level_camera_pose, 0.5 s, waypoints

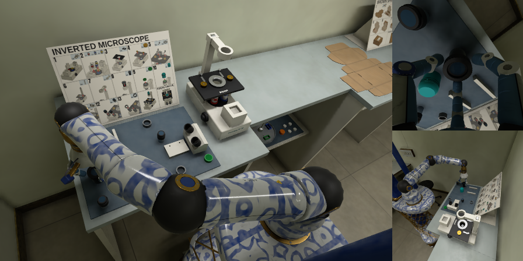R -221 691 352, 0 100 0, -71 0 70, 53, tips 0 -34 147, 30 17 147, -30 17 147. Base. Camera 754, 11 78 62, 99 -14 0
R445673338500600500429500570053t500500500i500500500m500500500 B500500500

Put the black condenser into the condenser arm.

R445673338500600500428500570027t500521493i475485489m526485489
